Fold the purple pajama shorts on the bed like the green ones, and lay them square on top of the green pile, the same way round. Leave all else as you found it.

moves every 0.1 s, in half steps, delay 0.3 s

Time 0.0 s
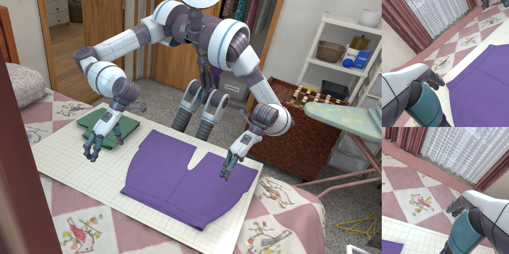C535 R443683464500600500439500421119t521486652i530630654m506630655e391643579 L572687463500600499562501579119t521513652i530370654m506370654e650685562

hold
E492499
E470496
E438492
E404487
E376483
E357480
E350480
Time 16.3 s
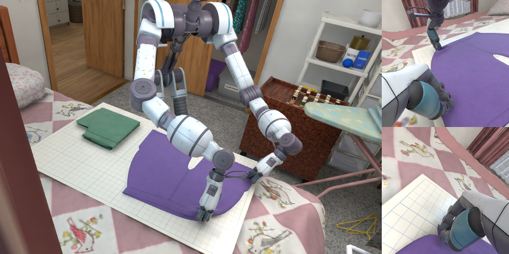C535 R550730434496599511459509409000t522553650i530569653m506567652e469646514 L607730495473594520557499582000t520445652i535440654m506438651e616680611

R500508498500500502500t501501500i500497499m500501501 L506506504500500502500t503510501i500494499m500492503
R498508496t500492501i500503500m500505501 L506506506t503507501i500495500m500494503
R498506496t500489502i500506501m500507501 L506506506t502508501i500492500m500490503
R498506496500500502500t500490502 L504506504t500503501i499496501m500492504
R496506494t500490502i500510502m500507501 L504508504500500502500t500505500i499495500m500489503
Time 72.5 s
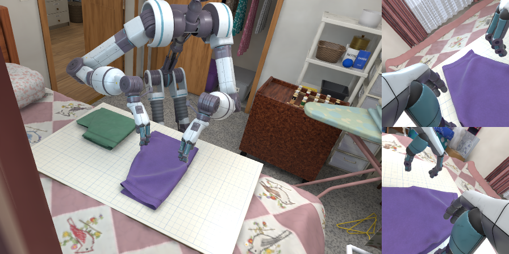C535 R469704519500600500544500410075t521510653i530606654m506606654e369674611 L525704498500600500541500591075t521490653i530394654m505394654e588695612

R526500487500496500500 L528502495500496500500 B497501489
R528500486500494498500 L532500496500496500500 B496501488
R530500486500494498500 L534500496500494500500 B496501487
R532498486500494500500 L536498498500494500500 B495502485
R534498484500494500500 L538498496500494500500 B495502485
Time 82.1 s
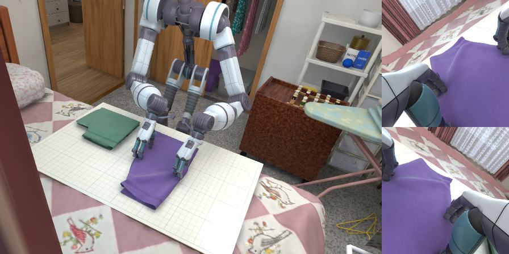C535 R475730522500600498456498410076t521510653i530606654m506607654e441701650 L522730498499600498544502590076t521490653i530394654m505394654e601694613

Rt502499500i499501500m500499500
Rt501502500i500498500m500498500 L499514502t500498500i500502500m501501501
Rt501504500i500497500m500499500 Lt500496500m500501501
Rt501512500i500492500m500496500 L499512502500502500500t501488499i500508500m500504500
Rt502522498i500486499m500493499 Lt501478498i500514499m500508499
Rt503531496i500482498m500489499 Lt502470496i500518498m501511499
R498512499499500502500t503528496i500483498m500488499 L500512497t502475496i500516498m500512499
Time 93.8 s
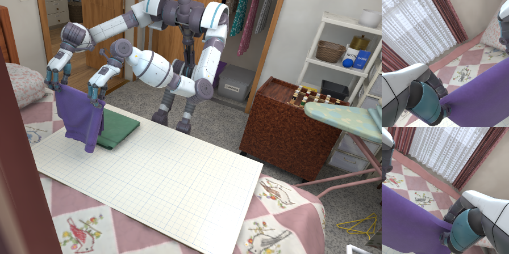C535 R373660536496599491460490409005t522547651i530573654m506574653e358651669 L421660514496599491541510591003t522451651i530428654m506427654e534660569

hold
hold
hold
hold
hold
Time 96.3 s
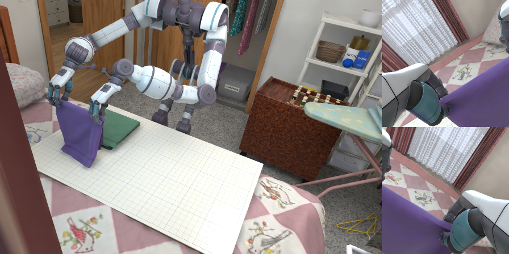C535 R373680534492598482460480410005t522548651i530573654m506574653e361660675 L421680512492598482540520590003t522451651i530428654m506427654e540671575

R520526550490500505500 L522528548489500504500e540528521
R520526550490500505500 L522526545489500504500
R520528550490500505500 L522528548490500505500
R522526551490500505500e499510560 L522524548490500505500
R522526551490500505500e500508561 L522526548489500504500
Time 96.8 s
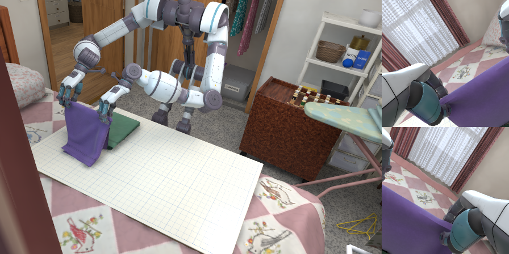C535 R378688546488596473462470413005t522548651i530573654m506574653e360666690 L427688524488595473539530587003t522451651i530428654m506427654e551680581

R520526550488500505500e503510561 L522526548489500504500
R520528550488500505500 L523528547489500504500
R522530548488500505500 L522528548488500505500
R520528547486500507500 L520528547486500507500e536524534
R520530547486500507500 L522532545488500505500e538522533
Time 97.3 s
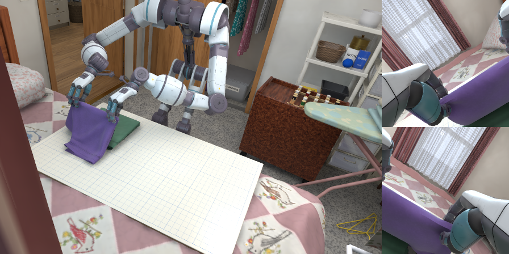C535 R383694558484592463463460416005t522548651i530573654m506574653e360669706 L432694537483592464537540584003t522450651i530428654m506427654e561688589

R520532547486500507500m501493497 L520532544486500504500e535522536
R520532547486500507500 L520532544485500505500e534522537
R519532545486500507500 L522532545486500507500e535522539
R522534545486500507500 L522534545486500507500e534520540
R522534545486500507500 L522534545486500507500e531520540
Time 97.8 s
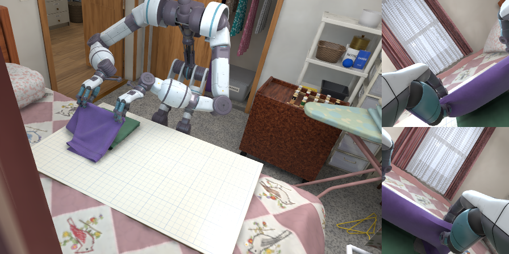C535 R389702570479586453465448422005t522548651i530573654m506574653e364674722 L437702548479586453535552578003t522450651i530427654m506427654e571695598

R520534544486500507500 L520534544486500507500e530518539
R519536545489500506500 L520534544488500505500e528516541
R519534545489500506500 L520532544486500504500e527514539
R520532544486500507500 L520534547486500504500e527514539
R520536544488500505500 L520536544488500505500e525514538
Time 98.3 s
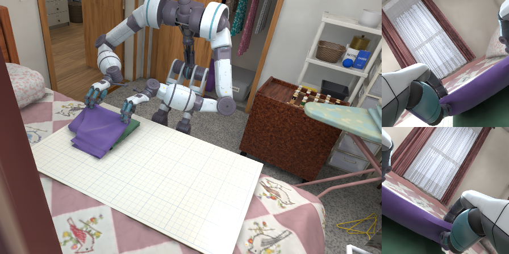C535 R394710581475578443469437429005t522549651i530573654m506574653e371679738 L442710560474578443532563571003t522450651i530427654m506427654e580700609

R519532543488500505500 L520530541488500505500e524510534
R517530539488500505500 L518528537488500505500e521508531
R515526534490502505500 L515526534490500505500e517508526
R512520529493502505500 L513522530492500503500e513506522
R512516523495500503500 L512518523495500503500e510504516
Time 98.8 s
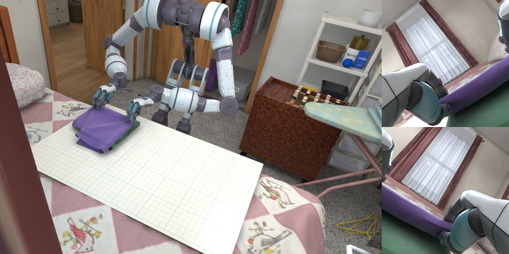C535 R399718592472570434472428436005t522549651i530573654m506574654e382683752 L447718571471570435529572563003t522450651i530427654m506427654e587703619

R508512518495500503500 L508514518496500502500e507502514
R505510512 L506510511497498500500e503502508
R503508508497500500500 L505508510
hold
hold
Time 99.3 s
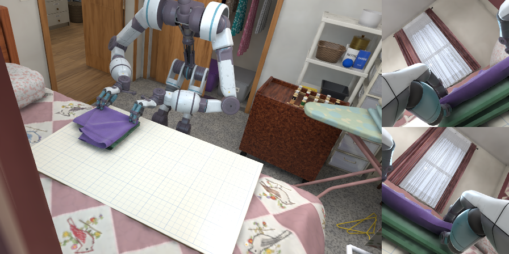C535 R402722599469565430474424441004t522549651i530574654m506575654e389685759 L450722577469564430526577559003t522450651i530427654m506427654e590705624

hold
L500506500
hold
R499500502 L500502500
R499496502 L502498501
R502496501 L503496503
R503496503 L506496505
R506496505 L509498508500500500500
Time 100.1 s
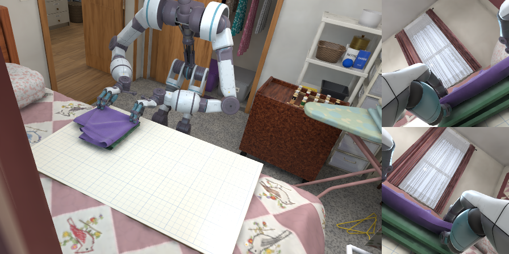C535 R402722599469564430474423442004t522550651i530574654m506575654e390686761 L450722578469564430526577559003t522450651i530427654m506427654e590705625

R506498508 L509500511
R506500508 L511500512
R508500507 L511500512
R508500507e496496502 L511500512
R508500507 L509502511
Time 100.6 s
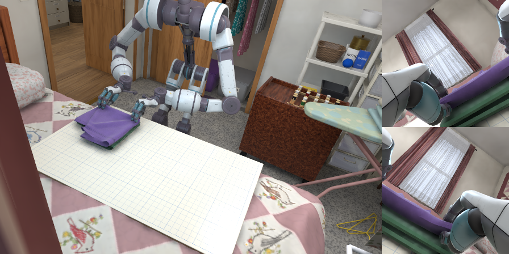C535 R403722601469564430474423441004t522550651i530574654m506575654e390685762 L452721580469564430526577559003t522450651i530427654m506427654e592705626

R506500505 L508502509
L506500505
L505500504
hold
hold
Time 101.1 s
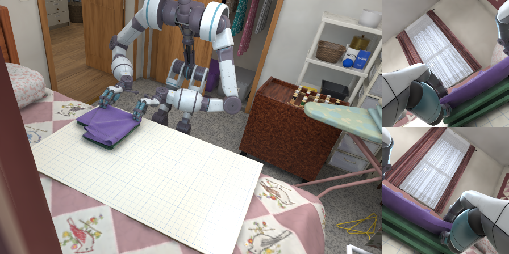C535 R405722602469564430474423441004t522550651i530574654m506575654e390685762 L454721582469564430526577559003t522450651i530427654m506427654e594705627

hold
R500498500t502517493i500484494m500493497 L501500498t502481493i500516495
Rt501507498i500492497m500496499 L500498497t501492497i500509497m500504498
R498496499t500492502i500502500m500503500 L498496496t499507501i500498500m500497500
R498494496t499490502m500502500 L498494496t499508501i499499500m500499500
R497494495t499487502i500507501m500505501 L498494496t499511502i499495501m500496501
R497494495t499491502i500504501m500501501 L500496494m500498500
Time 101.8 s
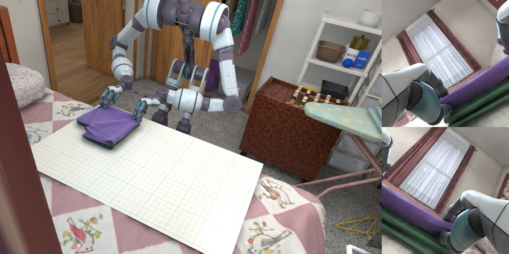C535 R405721602469564430474423441005t522549651i530574654m506575654e390685762 L454721582469564430526577559003t523450652i530427654m506427654e594705628

R498496496t500489501i500504500m500504500 L497496495t499512501i500495500m500495500
R498496496i500501500m500501500 L497496495t498508501i500499500m500499500
R498498496t500489501i500504500m500504500 L498496496t498511501i500497500m500497500
R498498496i500502500m500502500 L500498497i500499500m500499500
R502500504t499489501i500504500m500505500 L502500504t499512500i500495500m500495500e502496494
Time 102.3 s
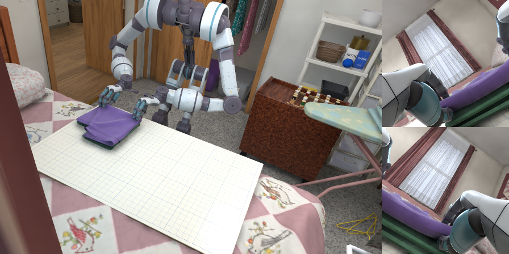C535 R404720601469564430474423441022t521537653i530580655m506579655e389685762 L454719581469564430526577559019t522461653i529422655m506422654e594705627

R507500514t499491501i500501500m500502500 L507502514t499508500i500499500m500499500
R512502523t499488500i500504500m500504500 L512502523t499511500i500496500m500496500
R515502532t500491500i500502500m500501500 L515502534m500498500
R518500540t500488500i500505500m500504500 L517500541t500514501i500494500m500494500
R519496543t500491500i500502500e498478530 L517494541t501502501i500497500m500497500e517502517
